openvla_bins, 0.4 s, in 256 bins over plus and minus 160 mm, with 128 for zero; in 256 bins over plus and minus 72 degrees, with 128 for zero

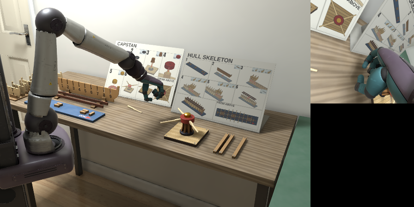R -2 -10 1413, 12 96 26, 87 -23 43, 9, tips 18 30 107, 18 64 108, 6 43 74, -10 40 66, -21 39 60. Base. Camera 1439, -1 -92 -40

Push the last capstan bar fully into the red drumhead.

78 131 183 122 115 121 24 128 128 128 128 128 128 128 128 128 128 128 128 128 128 128 128 128 128
